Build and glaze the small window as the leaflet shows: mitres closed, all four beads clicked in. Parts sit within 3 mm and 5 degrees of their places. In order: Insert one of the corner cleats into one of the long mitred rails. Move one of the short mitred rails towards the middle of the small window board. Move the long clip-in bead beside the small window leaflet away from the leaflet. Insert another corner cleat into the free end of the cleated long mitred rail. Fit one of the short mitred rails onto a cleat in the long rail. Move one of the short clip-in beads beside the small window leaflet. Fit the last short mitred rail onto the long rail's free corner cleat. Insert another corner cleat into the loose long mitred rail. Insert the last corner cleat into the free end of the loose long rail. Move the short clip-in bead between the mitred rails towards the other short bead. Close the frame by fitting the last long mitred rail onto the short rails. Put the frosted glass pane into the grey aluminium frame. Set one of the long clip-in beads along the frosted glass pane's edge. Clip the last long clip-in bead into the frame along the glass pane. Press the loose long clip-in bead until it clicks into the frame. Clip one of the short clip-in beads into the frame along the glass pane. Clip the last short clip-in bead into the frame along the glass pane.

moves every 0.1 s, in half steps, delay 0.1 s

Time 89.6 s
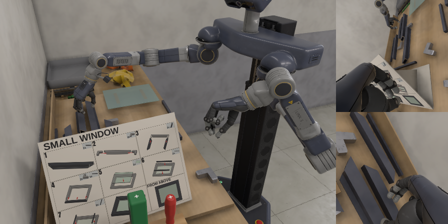C531 R401664532502598520424514437039t515520624i524575625m506574625r490541566l479539559e477623593 L537623425466590474581515444004t515463625i524443625m506443625r490459566l479461559e621639416

R452514509502552496500
R467512507503538497500r500499500
R483506504503520500500
hold
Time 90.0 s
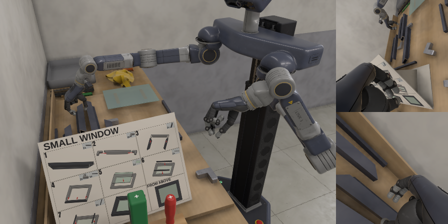C531 R392667533512597519407518467039t515520624i524575625m506574625r490540566l479539559e474619578 L536623424466590474581515444004t515463625i524443625m506443625r490459566l479461559e621639416

hold
L503498503
hold
hold
R503516503
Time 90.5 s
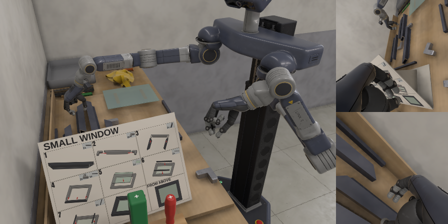C531 R392667533512597519407517468039t515520624i524575625m506574625r490540566l479539559e474618577 L537623425466590474581515444004t515463625i524443625m506443625r490459566l479461559e621639416

R503534503497502500500
R503538503
R503534503500500500500e502512496
R503528500e500506494
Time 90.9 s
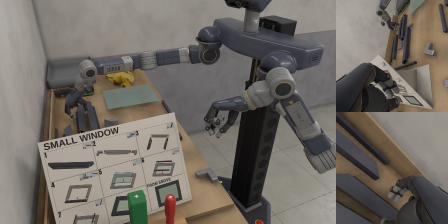C531 R392673534512598518407517468039t515520624i524575625m506574625r490540566l479539559e475621577 L537623425466590474581515444004t515463625i524443625m506443625r490459566l479461559e621639416

R503522500
R503512500
hold
hold
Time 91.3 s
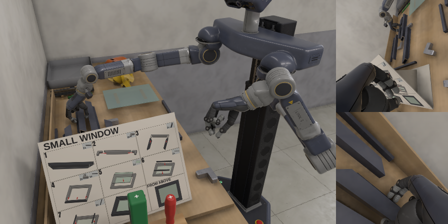C531 R392678534512598518407517468039t515520624i524575625m506574625r490540566l479539559e475623577 L537623425466590474581515444004t515463625i524443625m506443625r490459566l479461559e621639416

Rt500504500i500496500m500497500
Rm500496500
Rt500504500i500496500m500496500
Rt500499500i500501500m500496500
R501500502m500496500
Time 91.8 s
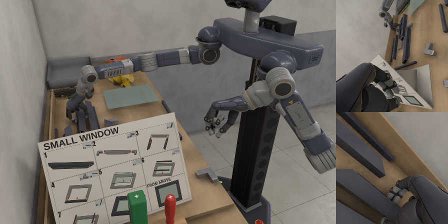C531 R392678534512598518407517468035t515522624i524572625m506570625r490540566l479539559e475623577 L537623425466590474581515444004t515463625i524443625m506443625r490459566l479461559e621639416

Rm500496500
Rm500496500
Rm500496500
R504494502m500496500
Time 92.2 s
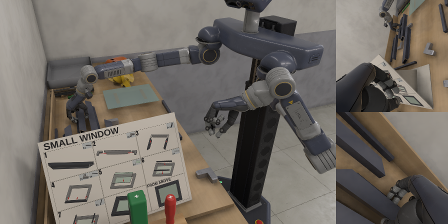C531 R392678534512598518407517468034t515520624i524573625m506565625r490540566l479539559e475623577 L537623425466590474581515444004t515463625i524443625m506443625r490459566l479461559e621639416

R503472503m500499500
R504448502t501511498i499495499m500496498r500501499
R520436493500506500500t502523495i499490498m500492496r500500497l500500498
R541436487500512500500t503530491i499485497m500487495
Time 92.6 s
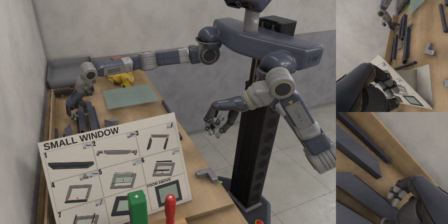C531 R392673534512598518407517468031t515522624i524572625m506563625r490540566l479539559e475621578 L537623425466590474581515444004t515463625i524443625m506443625r490459566l479461559e621639416

R570448475498518501500t502523492i499488497m499489496r500500497l500500497
R597460466498526501500t498491505i501501502m500501504r500500502l500500502e504492536
R610470463500530500500t497485507i501503503m500503505e502492522
R610476460500530500500t498488506m501502504e501492507
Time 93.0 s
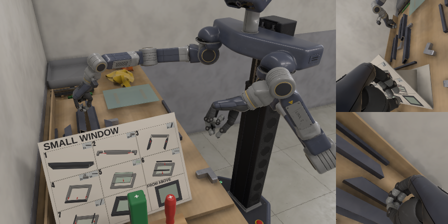C531 R409660527513598515403515484001t516542621i523561624m506554623r490540564l479539558e475618587 L537623425466590474581515444004t515463625i524443625m506443625r490459566l479461559e621639416

R612484459500530500500t500501502i500497501m501496501
R612492459502530499500i500495500m500495500
R612500459502530499500t500505500i500494500
R612506459500530500500t500506500i500494500e495504463
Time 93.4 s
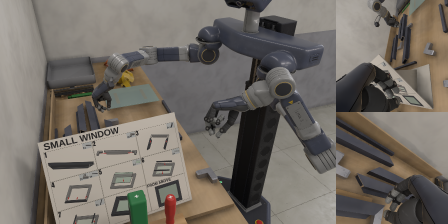C531 R431657520515598513401514504004t515537625i524560626m507552626r490540566l479539559e475618586 L537623425466590474581515444004t515463625i524443625m506443625r490459566l479461559e621639416

R613514457500530500500t500505500i500494500e492480457
R612520459502530499500i500494500e492456450
R610528460502530499500t501510496i499495498m500495497r500500499l500500499e494446440
R606534461500528500500t501519492i498492496m499491495r500500497l500500498e500448432
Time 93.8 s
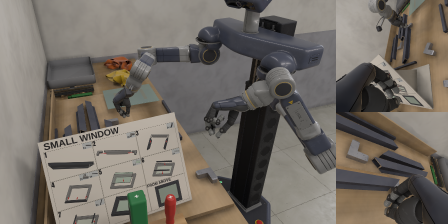C531 R455660511516598509404513526000t515541625i524553626m506551626r490540566l479539559e474614577 L537623425466590474581515444004t515463625i524443625m506443625r490459566l479461559e621639416

R582546470500522500500t502525488i497489494m499488493l500500497e502462441
R554556481502516499500t503528486i497487494m499487492r500500497e504478449
R529556491r500500497l501501498e505490465
R509546498r500500497l501501498e501504486
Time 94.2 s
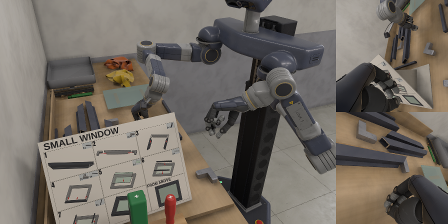C531 R473670504516598507410512542000t515547623i524552625m505548624r490540563l479540557e474606565 L537623424466590474581515444004t515463625i524443625m506443625r490459566l479461559e621639416

R501524502m500491495r500500497l501501498e500508494
R501508504r500500497l500500498
R503500503l500500498
Rt502522488m499492495r499501498l500500498
